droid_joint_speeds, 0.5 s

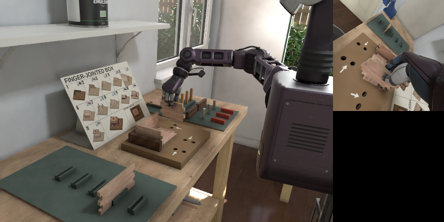R joints 106 75 -109 83 122 -69 -73, 471 -374 165, 9 -13 -99, 29 95 -10, 4, tips 13 30 104, 20 46 106, 6 46 105, -9 36 47, -18 35 43. Torso joints 710. Base. Camera 149 628 549, 30 -88 -37, -94 -34 5

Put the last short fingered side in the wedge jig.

[-0.43, -0.15, 0.07, -0.54, 0.41, -0.06, -0.77, 1.00, 0.000, 0.000, 0.000, 0.000, 0.000, 0.000, 0.000, 0.000, 0.000, 0.000, 0.000, 0.000, 0.000, 0.000, 0.000, 0.000, 0.000, 0.000, 0.000]
